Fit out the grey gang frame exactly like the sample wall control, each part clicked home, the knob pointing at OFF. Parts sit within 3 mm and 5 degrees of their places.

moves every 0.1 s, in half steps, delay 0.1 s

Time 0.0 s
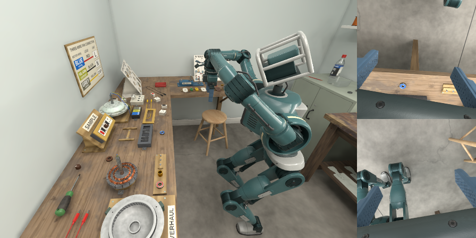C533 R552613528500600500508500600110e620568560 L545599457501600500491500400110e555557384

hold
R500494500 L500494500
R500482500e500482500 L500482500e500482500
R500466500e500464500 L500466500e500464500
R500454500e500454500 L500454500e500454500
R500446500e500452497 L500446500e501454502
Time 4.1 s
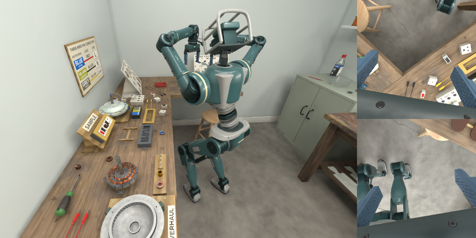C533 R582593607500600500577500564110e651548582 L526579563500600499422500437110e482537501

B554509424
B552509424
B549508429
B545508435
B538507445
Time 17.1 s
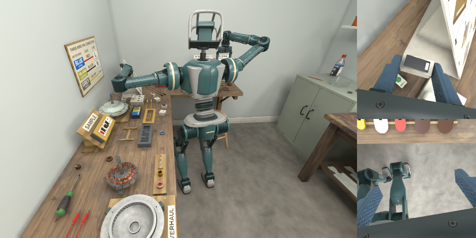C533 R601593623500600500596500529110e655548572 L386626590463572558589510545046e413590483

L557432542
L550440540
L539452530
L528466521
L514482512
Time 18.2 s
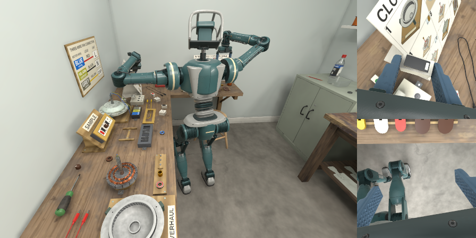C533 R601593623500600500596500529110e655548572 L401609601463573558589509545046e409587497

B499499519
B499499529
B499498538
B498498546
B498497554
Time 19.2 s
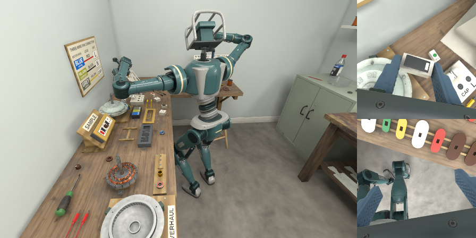C533 R564593635500600500580500560110e635548603 L384609547446573542568509572046e424587455

B497496581
B497496583
B497496582
B497496580
B498496576
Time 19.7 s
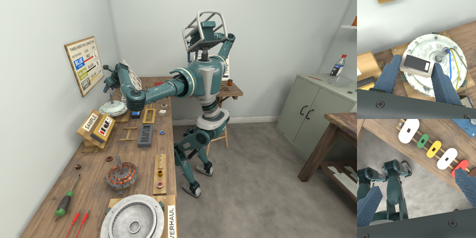C533 R530593636500600500559500581110e608548626 L385609497436573524544509590046e451587422

B498496571
B498496566
B497497561
B498498554
B498498545
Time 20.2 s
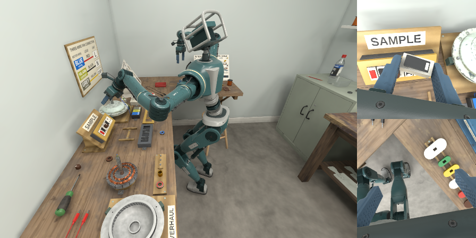C533 R506593629500600500539500592110e580548639 L395609461432573508522509597046e481587401

L500500500 B499498535
B499499526
B499499516
B500500507
hold
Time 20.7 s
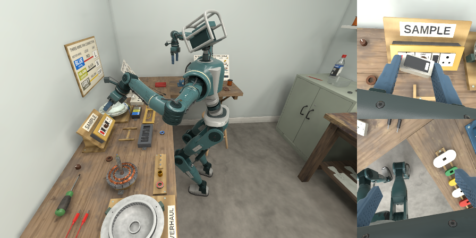C533 R493593623500600500527500596110e566548642 L404609443431573500510509599046e496587394

hold
hold
hold
hold
hold
L505514516500504500500
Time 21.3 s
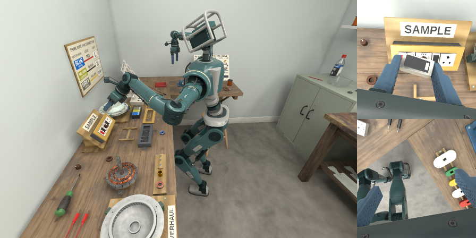C533 R493593623500600500527500596110e566548642 L404609442431573500510509599046e496587394

L512528534500508500500
L517544553500514500500
L523554566500518500500
L525562575500520500500
L527564578500522500500
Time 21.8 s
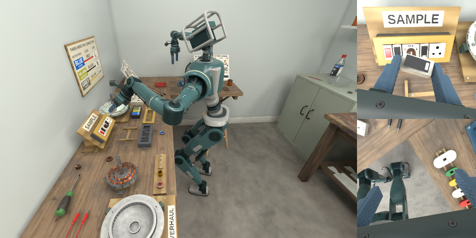C533 R493593623500600500527500596110e566548642 L407616451431573505517510598046e495587394

L525566580500522500500
L528566580500522500500
L527564578503520500500
L527566578503520500500
L526568577500522500500
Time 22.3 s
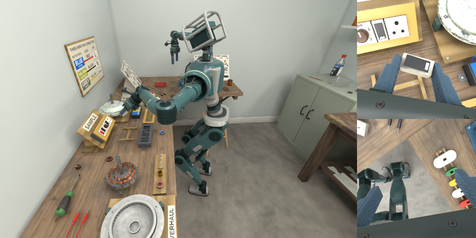C533 R493593623500600500527500596110e566548642 L415635474434572519537509592046e488589397

L526572574500522500500e453514530
L521578558500520500500
L514582540500520500500
L509580521500514500500
L503568507500508500500
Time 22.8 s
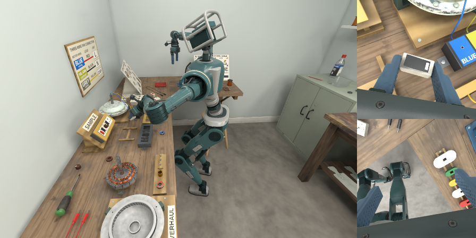C533 R493593623500600500527500596110e566548642 L421655491439572532554509584046e477594404

L501550502500504500500
L500532500
L500516500
hold
hold
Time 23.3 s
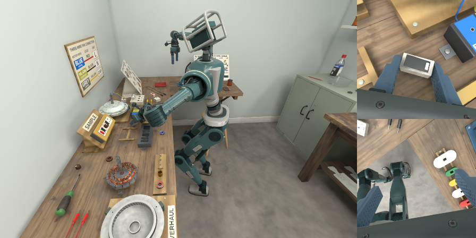C533 R493593623500600500527500596110e566548642 L421666492440572534557509581046e475599406

L502506499499500498513
hold
hold
hold
L500496500
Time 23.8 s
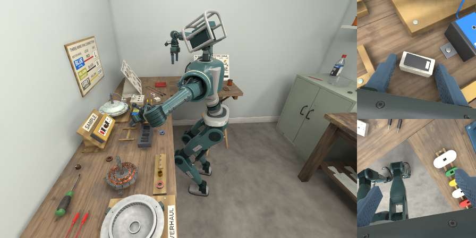C533 R493593623500600500527500596110e566548642 L421667492440572534557509581059e475599406

L500484500497500497500
L499472498494502489500
L500474497488502479500e485472510
L502482499483502473500e474470518
L503486500479504468500e467472526
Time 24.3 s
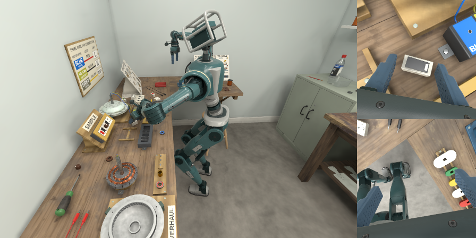C533 R493593623500600500527500596110e566548642 L421662491448580530559508580059e474596407

L504488499478504466500e465476530
L503488500480502465500e464478534
L501488502480502465500
L500488503481504467500
L500490503479504468500
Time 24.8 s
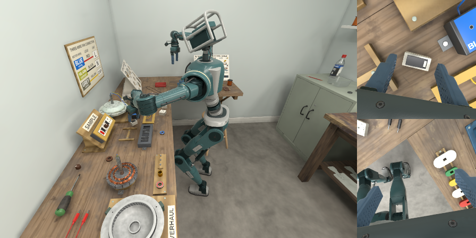C533 R493593623500600500527500596110e566548642 L422659491473595516563505577059e465589415

L498490504478502466500
L498492504481502469500
L498494501489502480500
L498496501
hold
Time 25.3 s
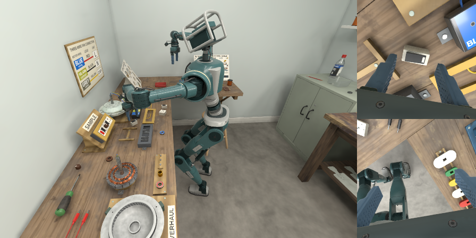C533 R493593623500600500527500596110e566548642 L421657492501600500566500575059e457587427

hold
hold
L500522497
L500540497498498501500
L500544500
L500532500
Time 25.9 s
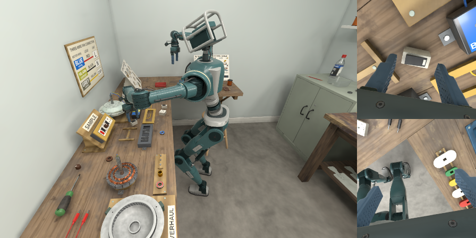C533 R493593623500600500527500596110e566548642 L422661492500600500566500575059e456589427

L500518500
hold
hold
L500500500500500500474
hold
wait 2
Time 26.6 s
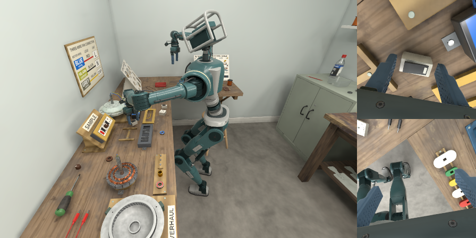C533 R493593623500600500527500596110e566548642 L421665492500600500565500576059e456590428

hold
hold
hold
hold
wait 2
L500478500
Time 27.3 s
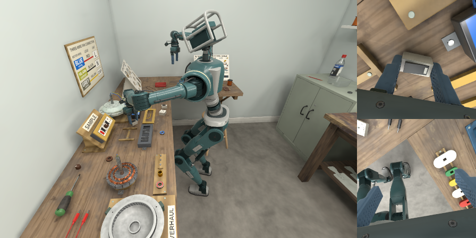C533 R493593623500600500527500596110e566548642 L422665492500600500565500576044e456590428

L502452499500502500500
L510436490500510500500
L519436479500518500500e517470473
L529452469500528500500e527474460
L536472458500534500500
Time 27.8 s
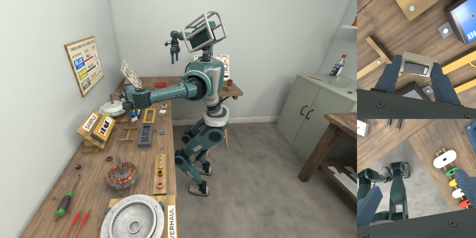C533 R493593623500600500527500596110e566548642 L423654490499600500570501571044e458586424

L541492452499538498500
L541498452499538498500
L544502452499538498500
L544500452500538500500
L542500451500538500500
